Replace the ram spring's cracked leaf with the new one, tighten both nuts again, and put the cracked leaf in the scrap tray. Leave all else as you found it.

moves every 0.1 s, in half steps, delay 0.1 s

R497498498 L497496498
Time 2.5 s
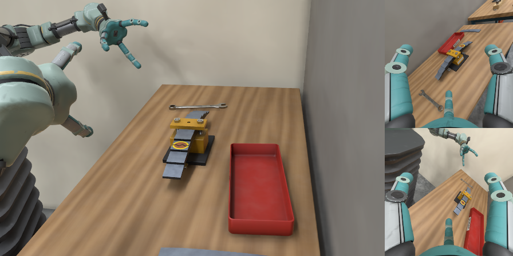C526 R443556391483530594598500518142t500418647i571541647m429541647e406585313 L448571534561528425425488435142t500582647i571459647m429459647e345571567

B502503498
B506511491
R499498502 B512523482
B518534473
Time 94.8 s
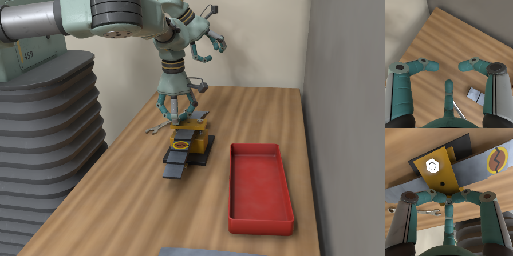C526 R485614483500600500417500444013t500485632i512507631m488507631e464527421 L518587561561578513562463431041t500528633i525486633m475486633e444536612

R497496501500368500500
R497496501500368500500
R497496501500370500500
R497496501500370500500
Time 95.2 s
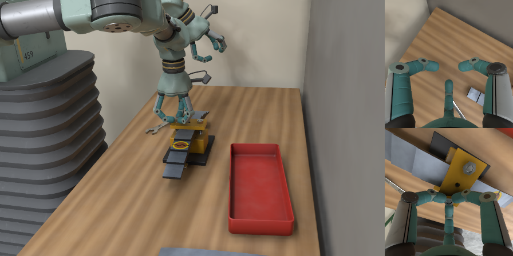C526 R485614483500600500483500401013t500486632i512508631m488508632e464525423 L518587561561578513562463431041t500528633i525486633m475486633e444536613

R497496501500368500500
R497496501500368500500
R496496499500368500500
R496496499500368500500
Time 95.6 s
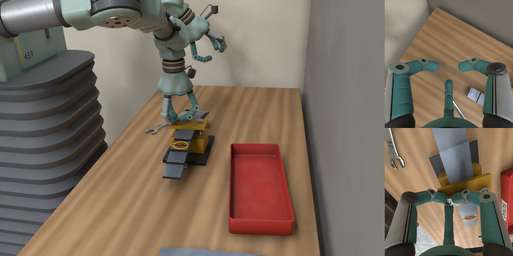C526 R485614483500600500559500419013t500486632i512507631m487508632e464523424 L517587561561578513562463431041t500528633i525486633m475486633e444536612

R496496499500368500500
R496496499500368500500
R496496499500368500500
R496496499500376500500
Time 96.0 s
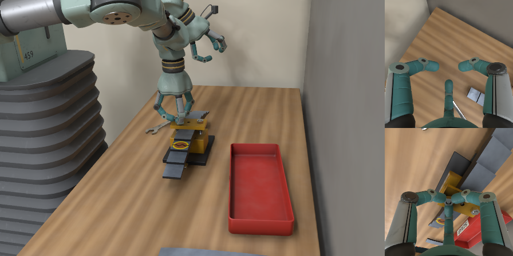C526 R485614483500600500599500487013t500486632i512507631m487507632e463521425 L518587561561578513562463431041t500528633i525486633m475486633e444536612

R496496499500414500500
R496496499500456500500
hold
hold
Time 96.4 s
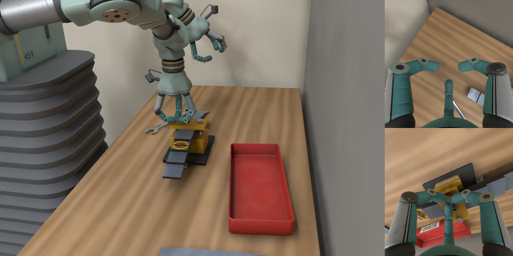C526 R485614483500600500590500543013t500485632i511507631m487507632e463520425 L518587561561578513562463431041t500528633i525486633m475486633e444536612

hold
Rt500503499i497496497m505498498
Rt500501499i499499499m502499499
Rt500499500i501500500m499500500
Rt500498500i502501500m498501500
Rt500497500i503502500m497502500
Rt500497500
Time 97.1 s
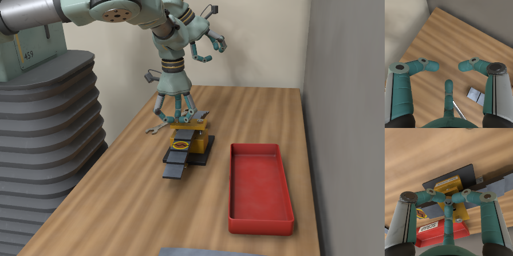C526 R485613483500600500590500544016t500484632i513508631m485508632e463520425 L517587561561578513562463431041t500528633i525486633m475486633e444536612

hold
R499498497i502501501
R499498497500508500500t500499500
R499498497500546500500i502501501
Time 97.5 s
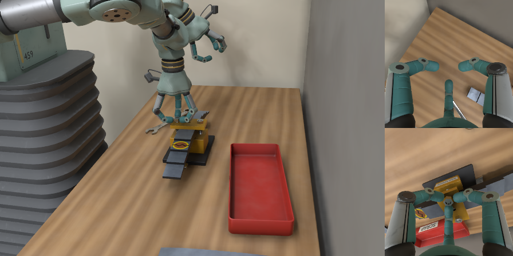C526 R485613483500600500590500544021t500481632i515510632m483510632e463520425 L517587561561578513562463431041t500528633i525486633m475486633e444536612

R497498498500588500500
R497496498500618500500
R497496498500628500500
R498498499500630500500
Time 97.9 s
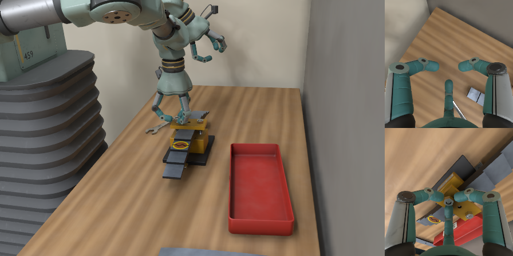C526 R485613483500600500600500493023t500481632i517510632m483510632e463521425 L517587561561578513562463431041t500528633i525486633m475486633e444536612

R498498499500632500500
R498498499500632500500
R497496498500632500500
R497496498498630499500
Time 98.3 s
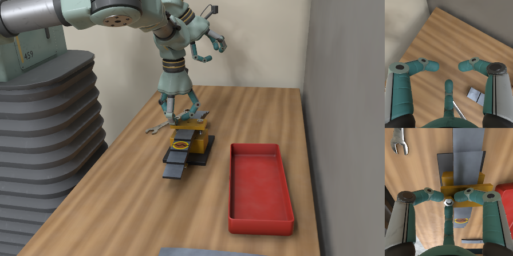C526 R485613483499600500564500423023t500481632i517510632m483510632e464523424 L518587561561578513562463431041t500528633i525486633m475486633e444536612

R497498498498630499500
R497498498500632500500
R497498498501632498500
R497496498501632498500
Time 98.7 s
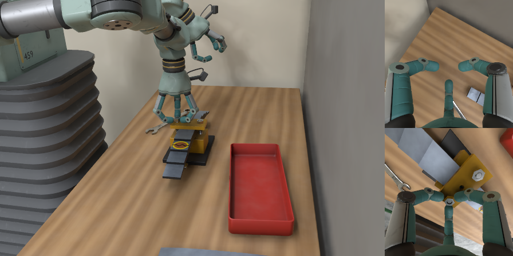C526 R485613483499600500489500401023t500481632i517510632m483510632e464524423 L517587561561578513562463431041t500528633i525486633m475486633e444536612

R498498499500630500500
R498498499500632500500
R498498499500632500500
R497498498500632500500
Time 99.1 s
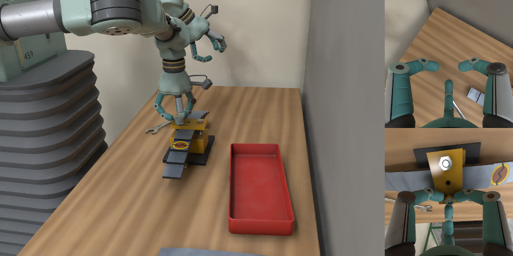C526 R486613483499600500421500439023t500481632i517510632m483510632e464526422 L517587561561578513562463431041t500528633i525486633m475486633e444536612

R497498498500630500500
R497496498500630500500
R497496498500632500500
R498498499500632500500
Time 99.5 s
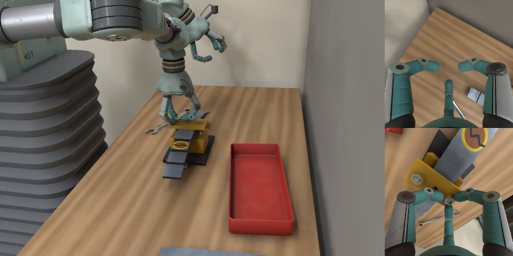C526 R485613483500600501401500514023t500481632i517510632m483510632e464529420 L517587561561578513562463431041t500528633i525486633m475486633e444536612

R498498499500632500500
R498498499500632500500
R497496498500632500500
R497496498500630500500
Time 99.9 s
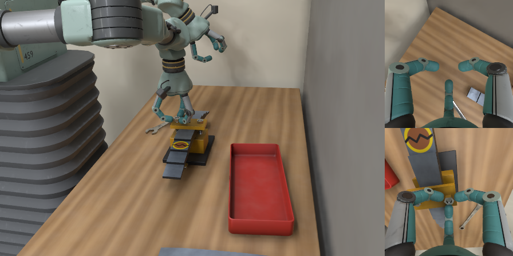C526 R486613483500600500442500582023t500481632i517510632m483510632e464532419 L518587561561578513562463431041t500528633i525486633m475486633e444536612

R497498498500624500500
R498498499500586500500
R498498499500544500500
hold
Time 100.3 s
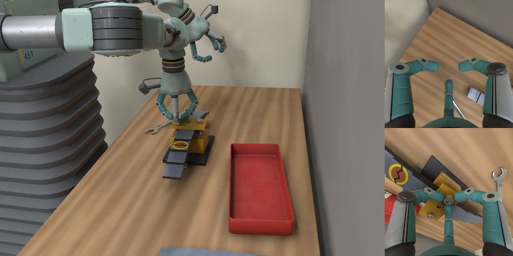C526 R486613483500600500504500600023t500481632i517510632m483510632e464536418 L517587561561578513562463431041t500528633i525486633m475486633e444536612

Rt500504500i497498500m503498500
Rt500505500i496497500m504498500
Rt500505500m504498500
Rt500499500i500499500m501500500
